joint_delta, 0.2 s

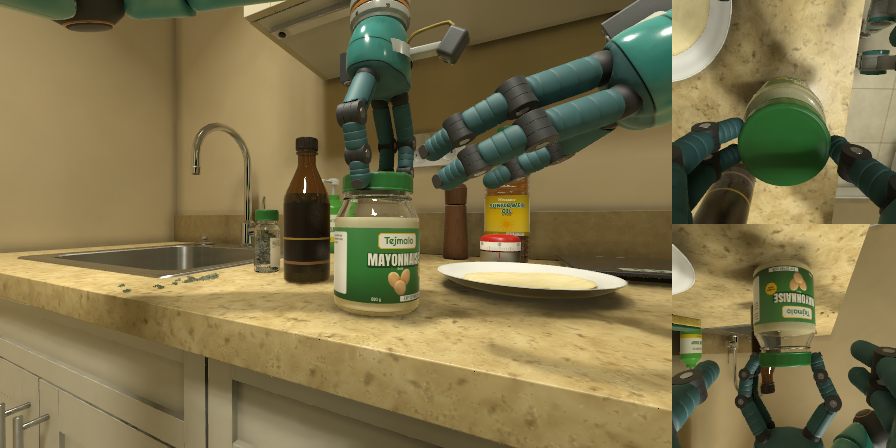R joints 102 67 -66 125 86 -26 -79, 458 61 128, 21 89 -40, -97 23 0, 102, tips 0 -60 145, 12 59 146, -12 59 147. L joints 130 67 -79 101 -67 97 -119, 480 156 130, -1 0 -100, -100 4 1, 62, tips 0 41 145, 12 -38 147, -12 -39 147. Torso joints 399. Camera 178 43 87, 88 47 -1, 47 -88 0

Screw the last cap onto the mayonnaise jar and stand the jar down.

R499511504505517500487501t500499501i500501501m500500500 L498499500499499500499486t500492499i500506499m500507499
